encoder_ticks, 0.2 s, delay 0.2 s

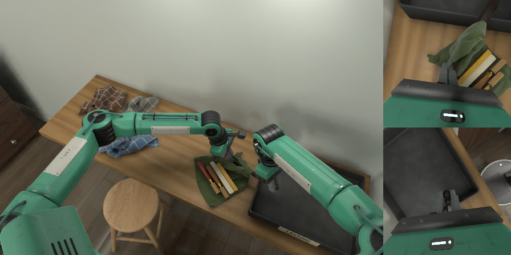R joints 117 35 -125 97 -76 92 -16, 585 -279 106, -15 -36 -92, -93 37 0, 18. L joints 82 12 -86 76 90 -65 -29, 663 -103 34, 8 -45 -89, -100 -1 -8, 2. Torso joints 575. Base. Camera 133 -191 927, 53 26 -80, 44 -90 0
3380,2444,629,3147,1187,3100,1869,18,2981,2186,1072,2916,3070,1313,1721,2,575,0,0,2048

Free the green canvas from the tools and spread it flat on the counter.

3380,2444,628,3147,1186,3101,1870,8,2979,2199,1074,2930,3069,1312,1721,0,575,0,0,2048
